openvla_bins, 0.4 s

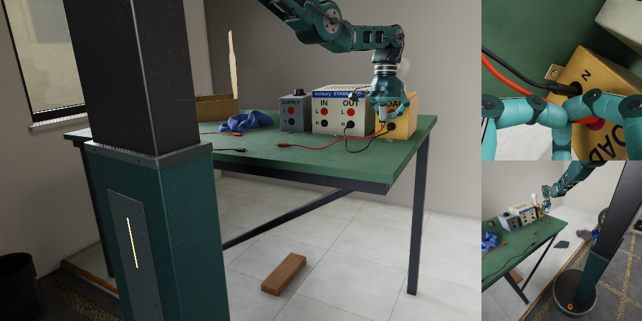R 455 -128 1066, 36 68 64, 46 -73 51, 0, tips 0 -4 131, 8 5 138, -8 5 138. Base. Camera 305, -8 -95 -30

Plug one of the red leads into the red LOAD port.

126 133 125 125 128 131 23 128 128 128 128 128 128 128 128 128 128 128 128
